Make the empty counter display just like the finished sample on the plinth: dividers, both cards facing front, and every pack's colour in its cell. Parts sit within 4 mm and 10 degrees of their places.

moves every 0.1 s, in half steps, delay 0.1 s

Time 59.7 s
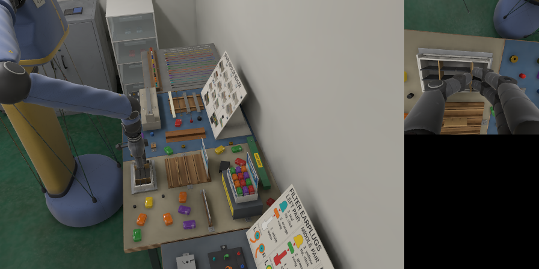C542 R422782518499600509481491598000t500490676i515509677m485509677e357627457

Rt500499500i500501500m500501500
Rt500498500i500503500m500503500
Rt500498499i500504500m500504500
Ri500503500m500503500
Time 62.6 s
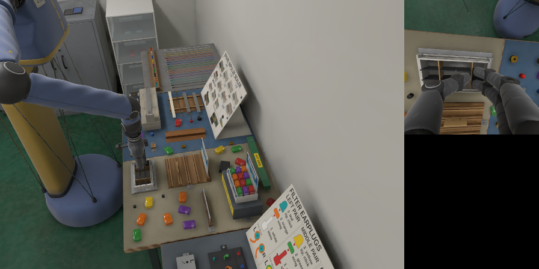C542 R422782518499600509481491598005t500486676i515513677m485513678e357627457

R500490503500502500500t500496501m500507501
R507484502500512500500i500503501m500503501
R515478502499524501500
R531474501497542500500m500499500
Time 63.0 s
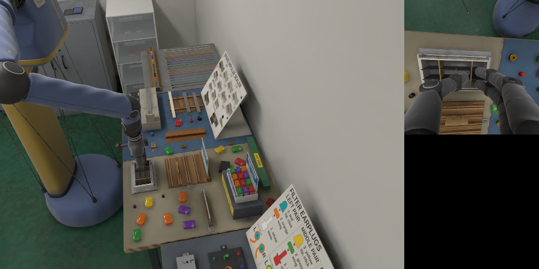C542 R422780518499600509485491598014t500482676i515517678m485519678e357627457

R548476502497560500500t500499500e519498509
R564480501496576501500e530504516
R572486502496584501500e539512522
R575492499497586500500e540514523
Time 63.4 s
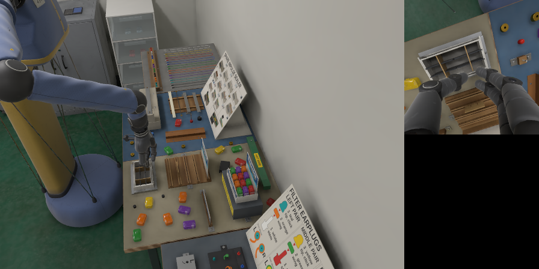C542 R431776518502600507520492598015t500481676i515518678m485518678e361627459

R579492501499586499500e543514526
R576496501499586499500e541520527
R572500502500582497500e538524527
R561504501500568497500e534524526
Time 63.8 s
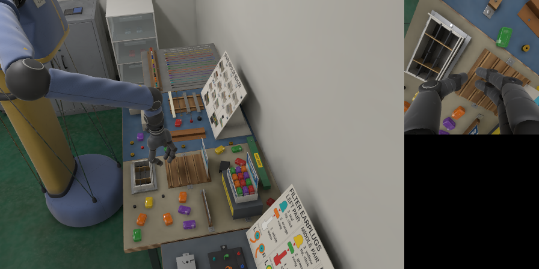C542 R451775517505600504581494558015t500480676i515518678m485518678e370630464

R547504501500552497500e527520521
R530504503500532497500
R514500501499516499500
R504496502499506499500
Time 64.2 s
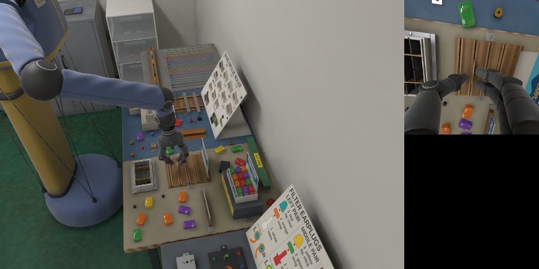C542 R462777517507600502598493521015t500480676i515518678m485518678e375634468

R500496503
hold
hold
R499506501
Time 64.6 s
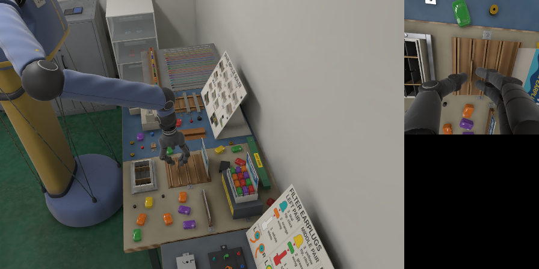C542 R463777517508600501598492518015t500480676i515518678m485518678e376634469

R500518500499500499500
R501526501
R501530501
R500522500
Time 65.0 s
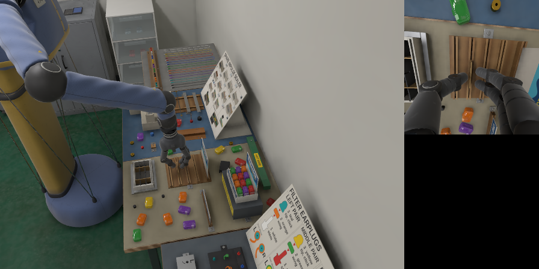C542 R463781517508600501598492518015t500480676i515518678m485518678e377636470

R499512501
hold
hold
R499496501
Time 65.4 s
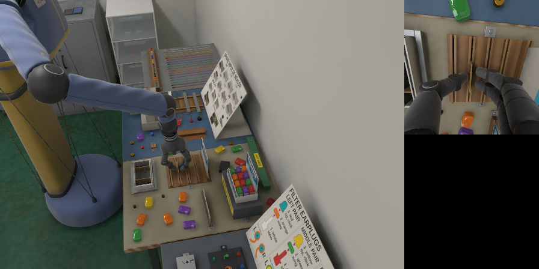C542 R463785517508600501598492518015t500480676i515518678m485518678e378638471

hold
Rt500504500i500495500m500495500
Rt500505500m500494500
Ri500494500m500494500
Rt500505500i500494500m500494500
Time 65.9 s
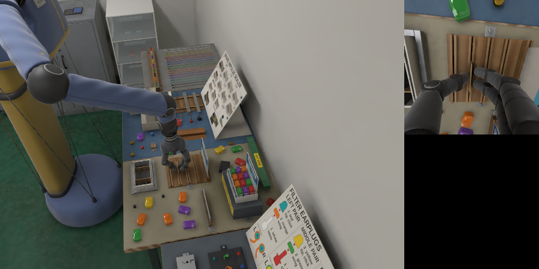C542 R463785517508600501598492518007t500484676i515514678m485514678e378638471

Rt500505500i500494500m500494500
Rt500505500i500495499
Rt500504498i500496498m500496498
R499494501t500513493i500489494m500489494
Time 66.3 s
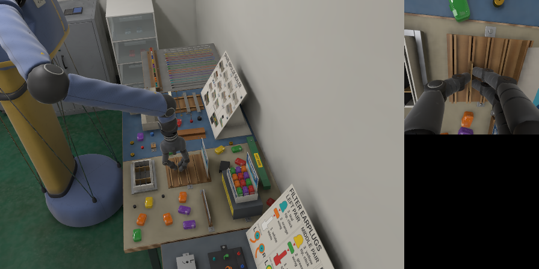C542 R463785517508600501598492518000t500488677i515510679m485510679e378638471

R496490501t500522488i500482491m500482491
R493480501500492500500t500525486i500480490m500480490
R486470499500480500500i500481491
R472458496500460500500e485470484
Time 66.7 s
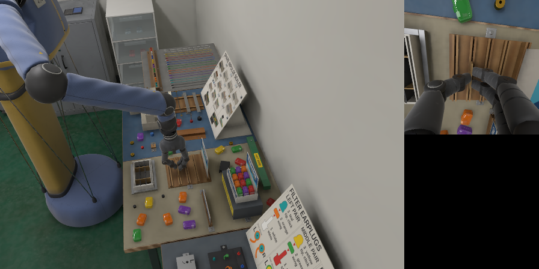C542 R463783517508600501598492520000t500489676i515508677m485508678e377637470

R459454494500442500500e471462475
R441458492501428501500e462466470
R424470488500418503500e455472468
R419482485501412501500e449478468
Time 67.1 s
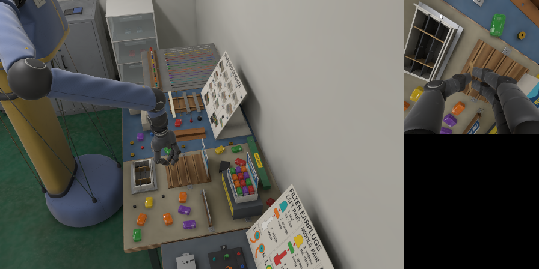C542 R452774515507600505576492564000t500489675i515508677m485508678e370630464

R416494485501412501500e453484472
R414504486501414501500e461488478
R420510489501416501500
R431512490500428500500
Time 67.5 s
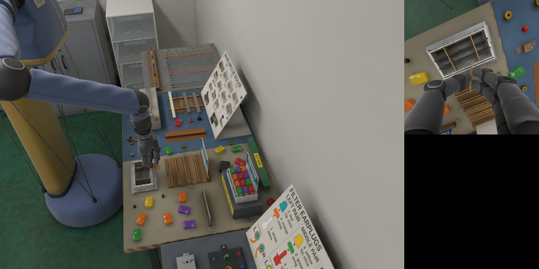C542 R434774511502600508520492598000t500489675i515508677m485508678e358625457

R445514490500444500500
R463510496500466503500
R482504498500484503500
R493500501500494500500
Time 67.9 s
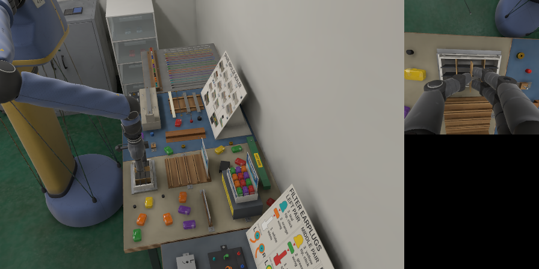C542 R424777510499600508484492598000t500489675i515508677m485508678e353625455

hold
hold
hold
R500500503
R500504503
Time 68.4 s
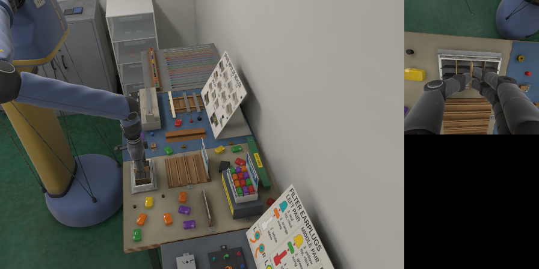C542 R423777509499600508482492598000t500489675i515508677m485508678e352625454

R500508503500498500500
R500510503
R500510503
R497508503
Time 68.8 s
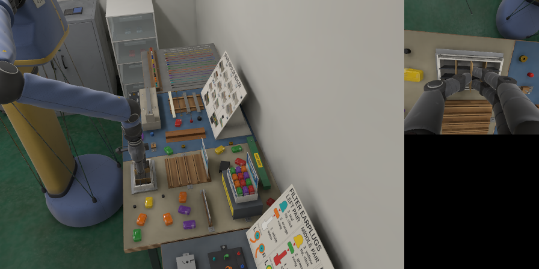C542 R424780510499600508481492598000t500489675i515508677m485508678e354626455

R497506503
hold
R499500501
hold
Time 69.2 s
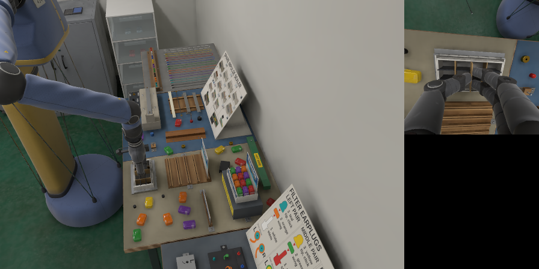C542 R424781510499600508481492598000t500489675i515508677m485508678e354627456

hold
hold
Rt500512494i500490496m500490496
Rt500499500i500499500m500499500
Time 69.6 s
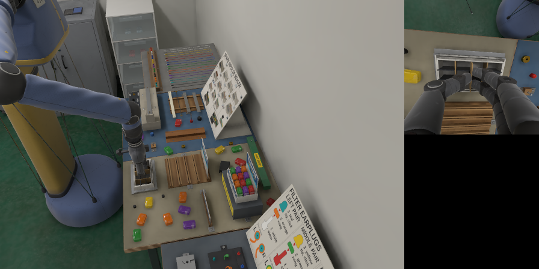C542 R424782510499600508481492598000t500489675i515508677m485508678e354627456

Rt500499500i500501500m500501500
Rt500498500i500503500m500503500
Rt500498500i500503500m500504500
hold
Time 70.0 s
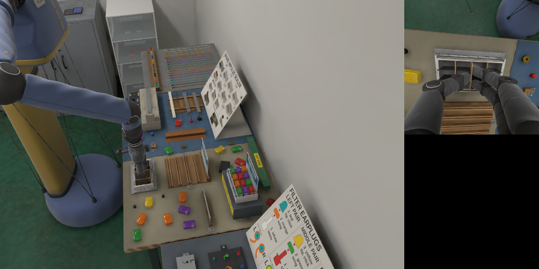C542 R424782510499600508481492598001t500486676i515511678m485510678e354627456

Ri500502500
Rt500501500
hold
hold
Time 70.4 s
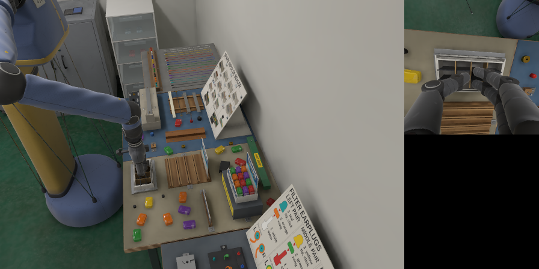C542 R424782510499600508481492598004t500485676i515512678m485512678e354627456

hold
hold
hold
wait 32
R499494501t500496500i500505500m500505500e504496502
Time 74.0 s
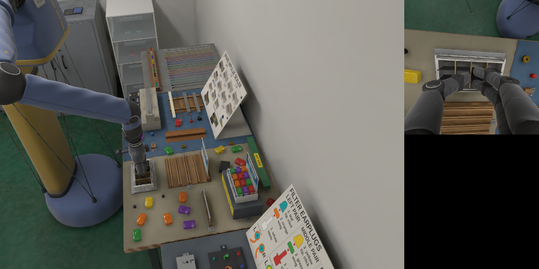C542 R424782510499600508481492598004t500486676i515513678m485512678e354627456

R500490500500504500500t500495500m500506500e504494502
R510482496500510500500
R522478488499520501500t500497500i500502500
R542474472496536501500
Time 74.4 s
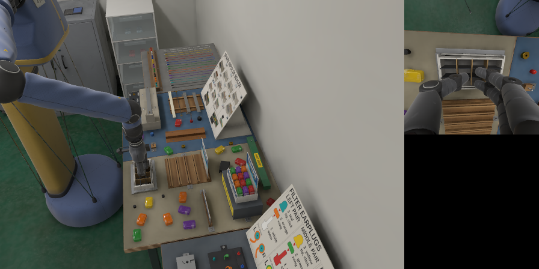C542 R425779509499600508487492599013t500482676i515517678m485518678e354625455

R564474460496550501500i500501500
R580478451499558501500
R589484443499564501500e540504520
R593486439496566501500
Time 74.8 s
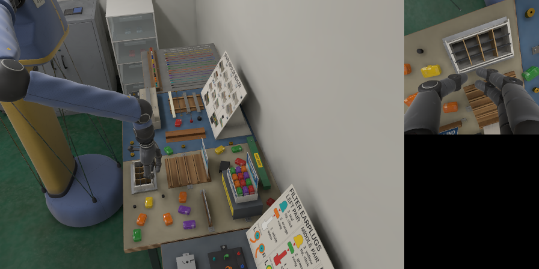C542 R440775499500600507526493596015t500480676i515518678m485518678e358625457

R598484441494566500500
R595488441496564498500
R593490439496564498500
R592492440497564500500e566524545
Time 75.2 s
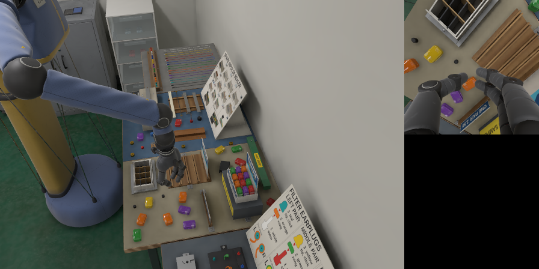C542 R460773486502600505565495576015t500480676i515518678m485518678e368628463

R595494441497564497500e567526550
R593496442497558497500e568534557
R587498444497550497500e576538566
R574500454497536497500
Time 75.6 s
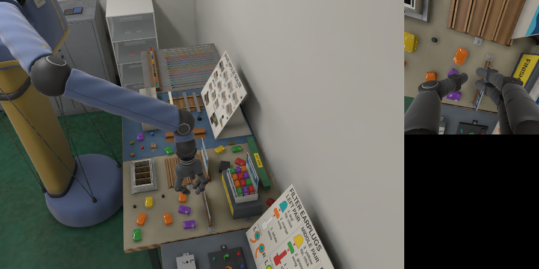C542 R483773471504600503594495533015t500480676i515518678m485518678e381633473

R560500464497522497500
R535500476496512498500
R516498488
R503498497
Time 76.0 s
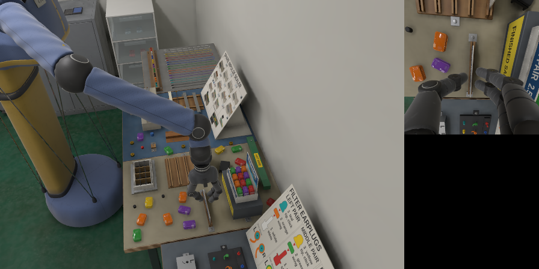C542 R495774463504600502598495517015t500480676i515518678m485518678e394638484

hold
hold
R497496503
hold
R497502503
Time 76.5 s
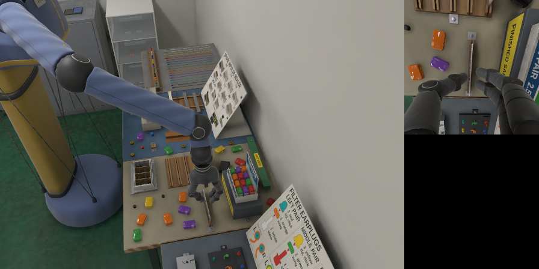C542 R496774463505600501598495517015t500480676i515518678m485518678e394639485

R497512503500498497500
R496520504
R494528503
R497526503
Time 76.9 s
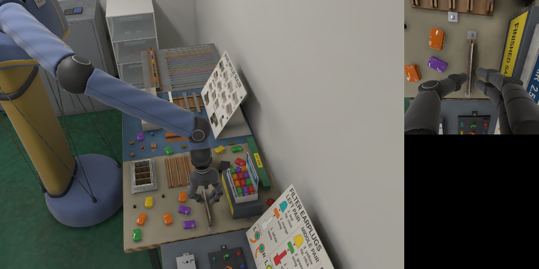C542 R496777463506600501598494518015t500480676i515518678m485518678e394640486

R499516501
R497506503
hold
hold
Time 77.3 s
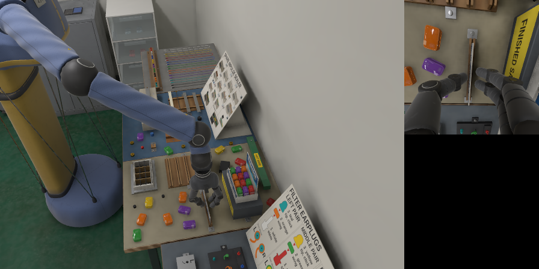C542 R496782463506600501598494518015t500480676i515518678m485518678e395644488

hold
R497496503
Rt500504500i500495500m500495500
hold
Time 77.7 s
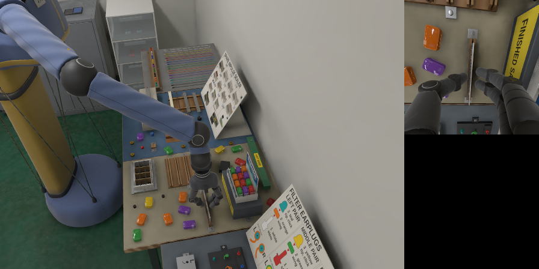C542 R496782463506600501598494518015t500480676i515518678m485518678e395644488

hold
Rt500504500i500495500m500495500
Ri500495500m500495500
Rt500504500i500495500m500495500
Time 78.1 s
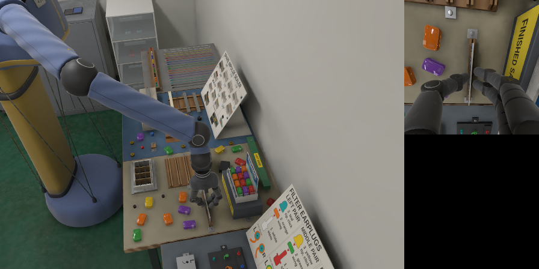C542 R496782463506600501598494518006t500485676i515513678m485513678e395644488

Rt500504501i500495500m500495500
Rt500503499i500497499m500497499
Rt500513494i500490495m500490495
Rt500522488i500483491m500483491
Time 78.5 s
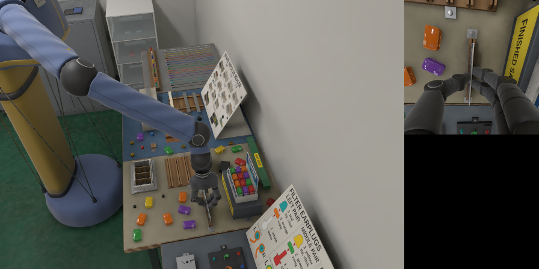C542 R496782463506600501598494518000t500487677i515509679m485509679e395644488

Rt500524486i500481490m500481490
R497492503t500524487i500481491m500481491
R491484505
R484474509
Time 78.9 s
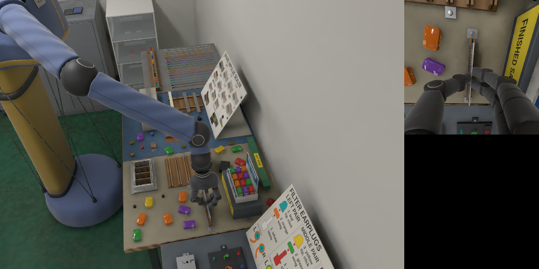C542 R496782463506600501598494518000t500489675i515508677m485508677e395644488

R467466517
R446462527499500499500
R426460538e436466436
R410462547e433466439
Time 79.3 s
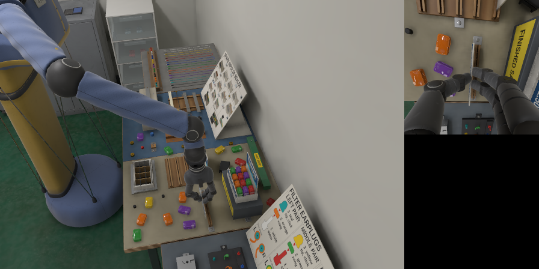C542 R489776466507600500598493518000t500489676i515508677m485508677e386638477

R400470554
R397478556500500500500
R395486558
R394488556e437490463
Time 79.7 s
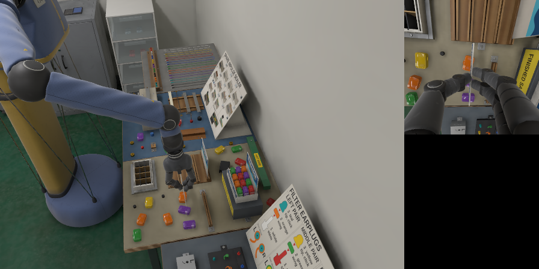C542 R469769477508600499598492518000t500489676i515508677m485508677e367630463

R393492557e434490466
R393496557e438492470
R391500556503500500500
R394502556
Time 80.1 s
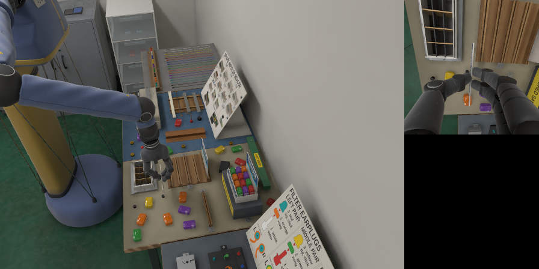C542 R446768489509600499598492518000t500489676i515508677m485508677e351628454

R396508555
R398512555503500500500
R407516550
R425514539
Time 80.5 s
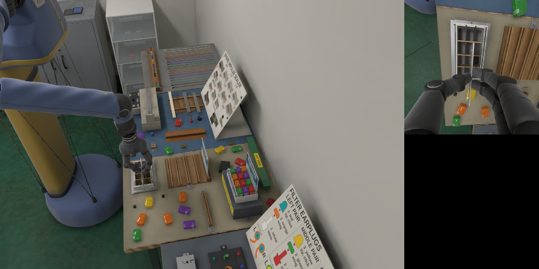C542 R423770501510600500598490518000t500489676i515508677m485508677e338628449

R448512529e485498495
R468508518
R487502509503498500500
hold
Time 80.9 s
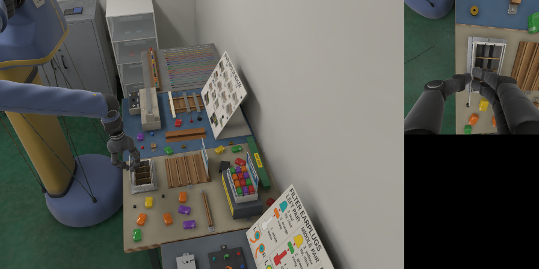C542 R412773507510600500598490518000t500489676i515508677m485508677e334628448

R497498503501500501500
R499496501
R499496501
R500500503497500497500
